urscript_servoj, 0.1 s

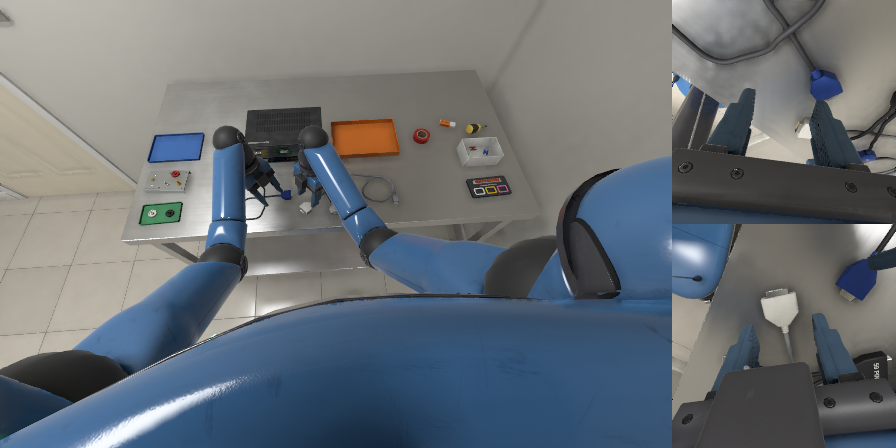R joints -18 25 81 12 -108 -100, 533 -26 905, -11 17 -98, 85 52 0, 54. L joints -8 30 73 16 -111 -132, 562 91 912, -19 -24 -95, 59 -81 8, 54. Torso joints 725. Camera 89 -14 1629, 41 -10 -91, -23 -97 0
servoj([-0.3059, 0.4304, 1.4105, 0.2116, -1.8869, -1.7520]) # right
rq_move(109) # right
servoj([-0.1366, 0.5181, 1.2714, 0.2838, -1.9413, -2.3037]) # left
rq_move(109) # left
set_torso([0.725])

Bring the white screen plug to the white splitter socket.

servoj([-0.3069, 0.4252, 1.4067, 0.2115, -1.8772, -1.7523]) # right
servoj([-0.1359, 0.5181, 1.2710, 0.2838, -1.9405, -2.3028]) # left
